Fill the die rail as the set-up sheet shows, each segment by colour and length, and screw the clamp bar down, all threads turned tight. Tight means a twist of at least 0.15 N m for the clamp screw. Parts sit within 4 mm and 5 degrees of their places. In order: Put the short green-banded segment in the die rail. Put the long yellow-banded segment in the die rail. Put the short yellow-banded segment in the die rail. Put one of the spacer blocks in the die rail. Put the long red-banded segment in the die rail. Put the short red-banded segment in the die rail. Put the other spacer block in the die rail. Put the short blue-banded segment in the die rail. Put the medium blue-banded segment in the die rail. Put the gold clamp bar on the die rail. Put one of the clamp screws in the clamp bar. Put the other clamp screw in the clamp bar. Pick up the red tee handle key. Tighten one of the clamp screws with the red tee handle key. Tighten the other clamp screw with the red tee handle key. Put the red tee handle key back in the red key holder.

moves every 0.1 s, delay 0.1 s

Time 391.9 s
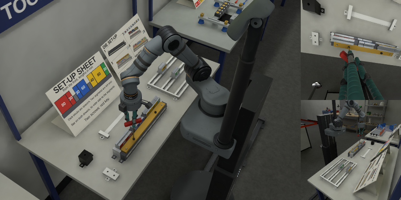C547 R478809504500600500454500589027e519697523

hold
hold
R500503499499500500500
R500506499
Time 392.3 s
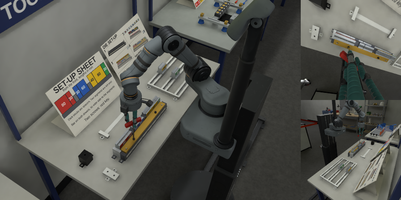C547 R478809504500600501446499584027e519697522

R500506500
R500504500500503501500
R500502499500522501500
R500501500500541500500
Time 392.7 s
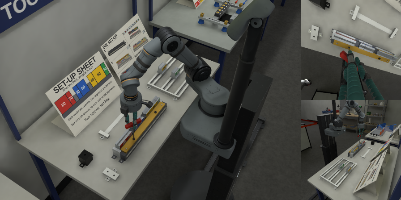C547 R478811503500600500448500585027e518698522

R501501500499550500500
R502501500499552501500
R503501500499551502500
R503501501499551501500
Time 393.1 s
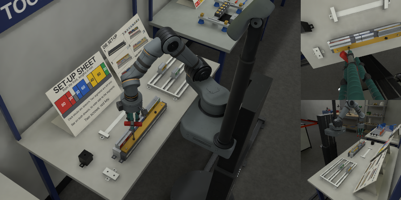C547 R479811504500600501516499599027e518698522

R502501501499551500500
R501501501500549500500
R499500500500485500500
hold
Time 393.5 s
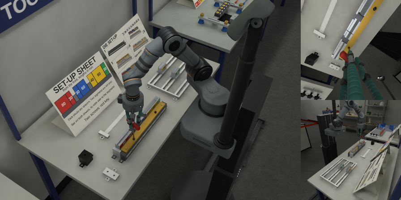C547 R480811503500600500579500562027e520698523

hold
hold
hold
R500500500500508500500
